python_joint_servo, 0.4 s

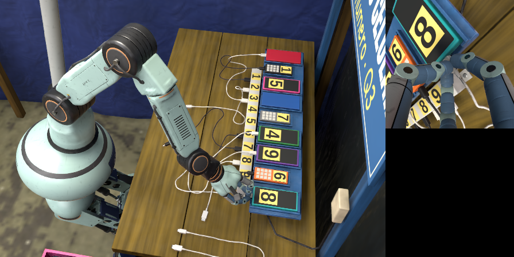R joints 38 28 118 117 26 42, 472 -294 84, 64 -11 -76, -75 12 -65, 2, tips 0 -4 141, 12 2 146, -11 2 145. Torso joints 243. Base. Camera 223 -912 1232, 8 61 -78, 99 -15 -1
arm.servo_j([0.665, 0.497, 2.060, 2.041, 0.446, 0.733])
arm.gripper.move(0.002)
arm.move_thumb(0.000, -0.004, 0.141)
arm.move_index(0.012, 0.002, 0.146)
arm.move_middle(-0.011, 0.002, 0.145)
torso.move(0.243)
base.move(0.000, 0.000, 0.000)

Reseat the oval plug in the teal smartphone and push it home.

arm.servo_j([0.665, 0.496, 2.062, 2.046, 0.447, 0.728])
arm.gripper.move(0.007)
arm.move_thumb(0.000, -0.008, 0.142)
arm.move_index(0.015, 0.003, 0.146)
arm.move_middle(-0.015, 0.004, 0.146)
